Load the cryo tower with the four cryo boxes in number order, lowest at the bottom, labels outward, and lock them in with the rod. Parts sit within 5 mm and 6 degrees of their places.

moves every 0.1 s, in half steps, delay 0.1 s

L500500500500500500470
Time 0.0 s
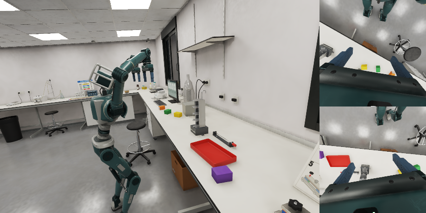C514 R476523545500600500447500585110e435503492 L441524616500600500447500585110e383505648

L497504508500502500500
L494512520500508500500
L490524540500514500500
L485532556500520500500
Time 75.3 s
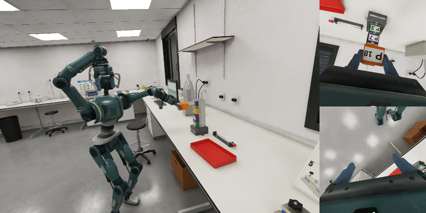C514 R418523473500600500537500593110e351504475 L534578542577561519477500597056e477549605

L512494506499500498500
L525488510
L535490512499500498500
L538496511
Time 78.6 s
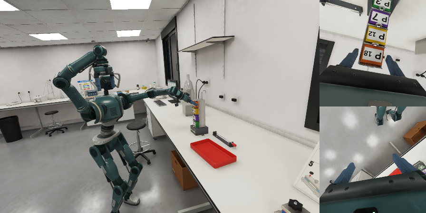C514 R418523473500600500537500593110e351504475 L565577550578560519476500597080e477554598

L428500483e506488531
L421500482e503486525
L414502481
L415500481
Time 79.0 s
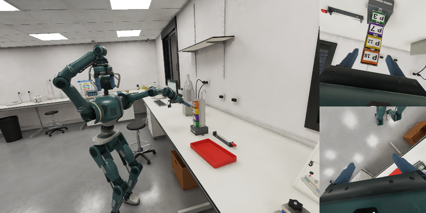C514 R418523473500600500537500593110e351504475 L550577546578559519477501597080e478551604

L423500482
L435500484501500502468
L453502489
L467500491
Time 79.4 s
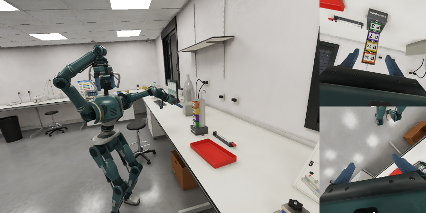C514 R418523473500600500537500593110e351504475 L534577542578559518477500597072e478550606

L485500496
L495500498
hold
hold
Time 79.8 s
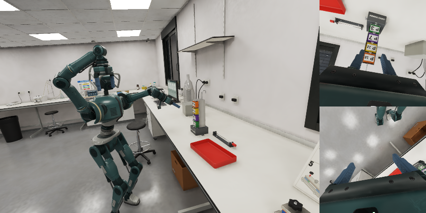C514 R418523473500600500537500593110e351504475 L531577542578560519477500597048e477550605

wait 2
B501499500
B503497500
B506494501
B510492501
B513489501
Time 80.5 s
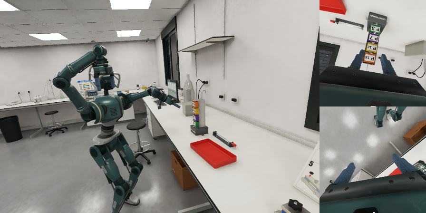C514 R418523471500600500537500593110e351504473 L532577540578560519477500597048e478550604

B516486502
B519482503
B522480503
B525477503
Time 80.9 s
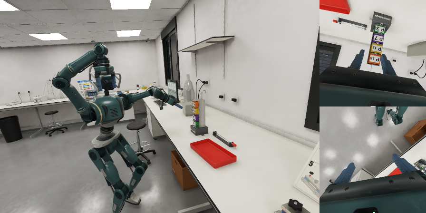C514 R423523464500600500537500593110e356504466 L536577534578560519476500597048e482550597

B528475503
B530473503
B532471503
B534469504
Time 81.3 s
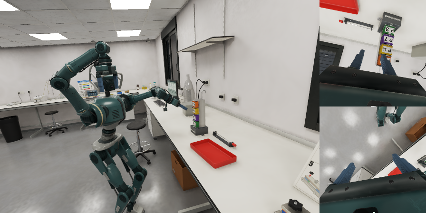C514 R431523450500600500536500593110e364504451 L543577521578560520475500597048e488550584

B537467505
B539465505
B541464505
B542463505
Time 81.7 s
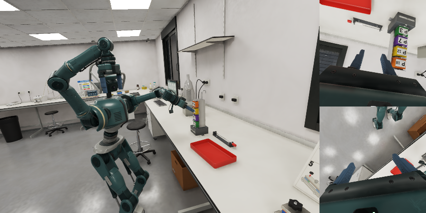C514 R441523432500600500535500594110e374504433 L553577504577560521474500597048e497550566

B543461505
B543461505
B545460505
B546460505
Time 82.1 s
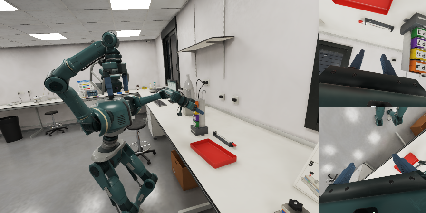C514 R454523412500600500533500594110e387504411 L565577485577560522473500596048e508550547

B546459505
B545459505
B545459505
B544460505
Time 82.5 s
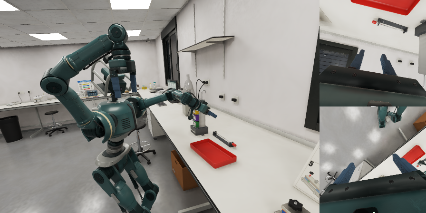C514 R468523390500600500532500595110e401504388 L578577465577560523471500596048e520550525

B544461505
B543462505
B542463505
B541463505
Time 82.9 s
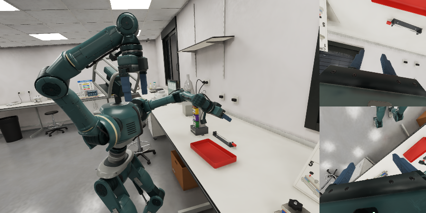C514 R482523369500600500531500595110e415504366 L590577446576560524470500595048e532550505

B539465505
B536467505
B534469504
B532471504
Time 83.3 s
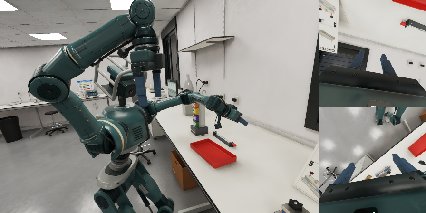C514 R495523350500600500529500596110e428504347 L602578429576560525468500595048e542550488

B530473503
B528476503
B525478503
B522480503
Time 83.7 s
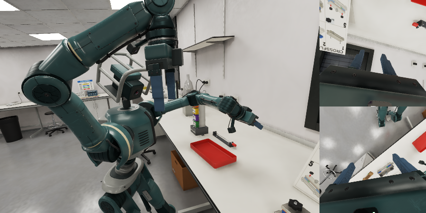C514 R504523336500600500528500596110e438504332 L611578415576560526467500595048e551550474

B518483502
B515486502
B512489501
B509492501
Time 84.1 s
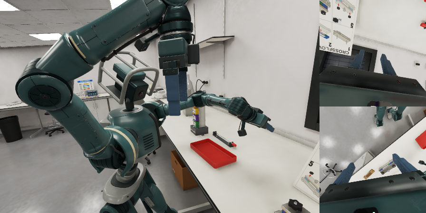C514 R511523327500600500527500596110e444504322 L617578407576560527467500594048e556550465

B506495501
hold
hold
hold
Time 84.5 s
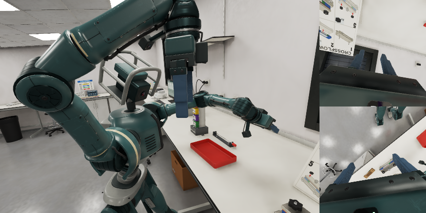C514 R513523324500600500527500596110e446504319 L619578405576560527466500594048e558550462

L499504507499504503500
L498510514499510507500
L499516525498518510500
L500522533500524513500
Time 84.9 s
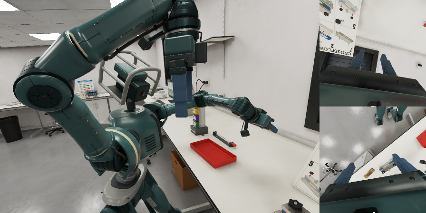C514 R513523324500600500527500596110e446504319 L618578406575562524470500595048e559550465

L500526542499528516500
L500528547498532519500
L497530550499534521500
L498532552501534520500
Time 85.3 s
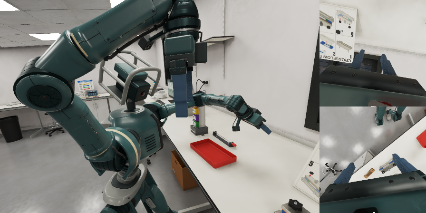C514 R513523324500600500527500596110e446504319 L618583414571570509489499599048e559553481

L497532550501534520500
L497530550501534520500e480514569
L498530552502534519500
L498530552504534518500
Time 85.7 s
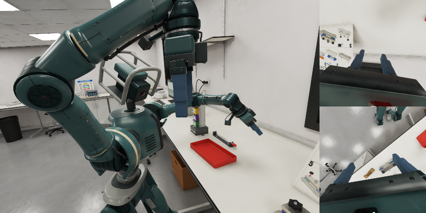C514 R513523324500600500527500596110e446504319 L618590425561579492515499599048e555558498

L496530553505534520500
L497530555507534519500
L497530555509534518500
L497530555510534517500
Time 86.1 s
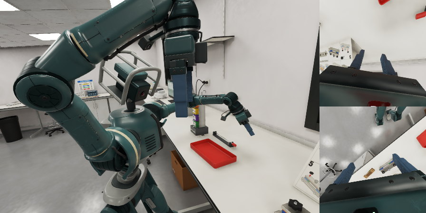C514 R513523324500600500527500596110e446504319 L617596437546587482539499592048e551561508

L495530555510534517500
L495528555510534515500
L496528557511534515500
L497530559515534513500
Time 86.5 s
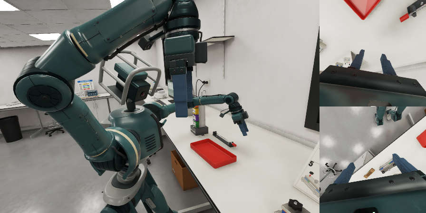C514 R513523324500600500527500596110e446504319 L616603448530593478561499579048e548564513

L499530558515534513500
L499528558517534512500e500498500
L497528559517534512500e500496500
L498528561516534510500
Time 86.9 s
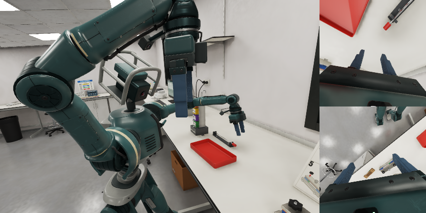C514 R513523324500600500527500596110e446504319 L616609461515597483579499561048e548565514

L498530561518534509500
L499528558518534509500
L498524552515530508500
L499520545514526507500
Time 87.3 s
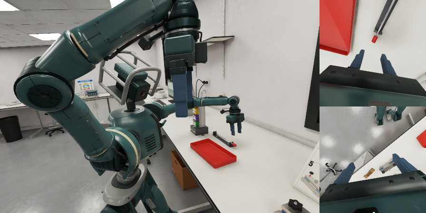C514 R513523324500600500527500596110e446504319 L615615473505600492592499540048e547566514

L501516535511520504500
L500510524508514503500
hold
hold
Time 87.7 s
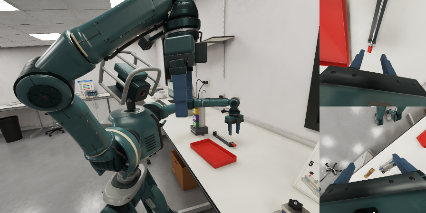C514 R513523324500600500527500596110e446504319 L615618481500600499597500525048e548567514

L500500500
hold
L500502500
L499512494
L499528485500502500500
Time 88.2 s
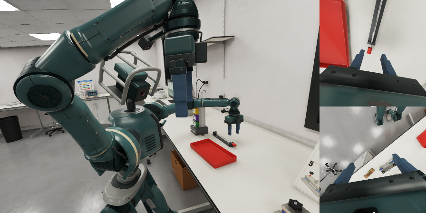C514 R513523324500600500527500596110e446504319 L615619481500600500597500525048e548567514

L497546475
L496560473500502500486
L497566479e504516494
L498566490e504516494
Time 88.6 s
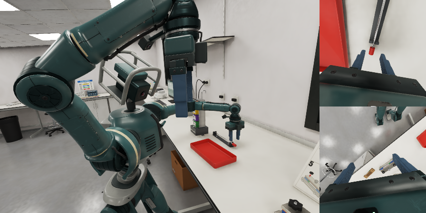C514 R513523324500600500527500596110e446504319 L614629476500600500597500523038e549570513

L499552498
L500538500
L500520500
hold
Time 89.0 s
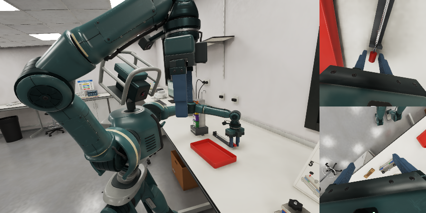C514 R513523324500600500527500596110e446504319 L614639476500600500597500523034e549574512

hold
L500500500500500500466
hold
hold
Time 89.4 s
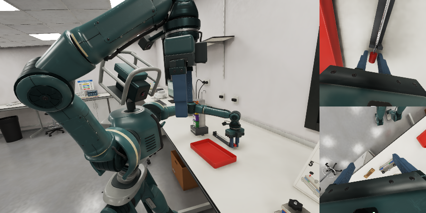C514 R513523324500600500527500596110e446504319 L614640476500600500597500523023e549574512

hold
hold
hold
R515508504500496496500e507506488 L500484500
R531516510498492492500e516512477 L500466500
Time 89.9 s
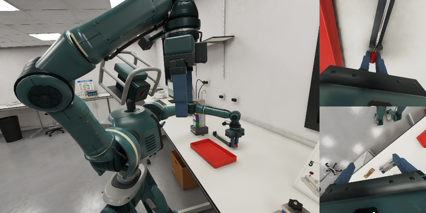C514 R513523324500600500527500596110e446504319 L614640476500600500597500523016e549574512

R551528513498488486500e527520467 L503444501
R567536519498482481500e536526463 L503430501498498501500
R582544527498478477500e540526468 L506416504493496499500
R593548533498476472500e542524471 L512404506488496497500
